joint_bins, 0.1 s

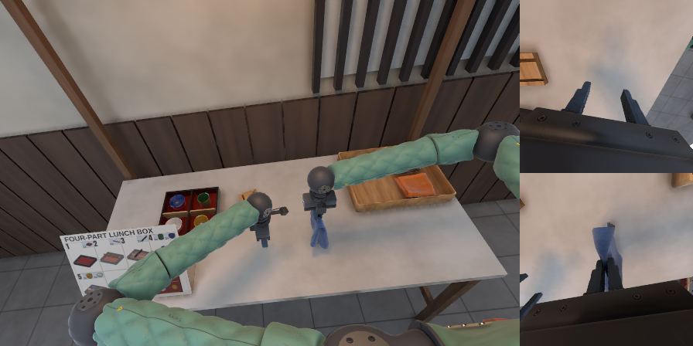R joints 83 10 -101 102 -100 80 -87, 625 195 968, 0 0 -100, 1 -100 0, 8. L joints 59 74 -81 123 71 -78 -39, 581 404 927, 1 0 -100, -100 0 -1, 55. Torso joints 798. Base. Camera 46 353 1878, 67 4 -74, -6 -99 -10

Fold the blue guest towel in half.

128 128 128 128 128 128 128 10 128 128 128 128 128 128 128 128 128 128 128 128
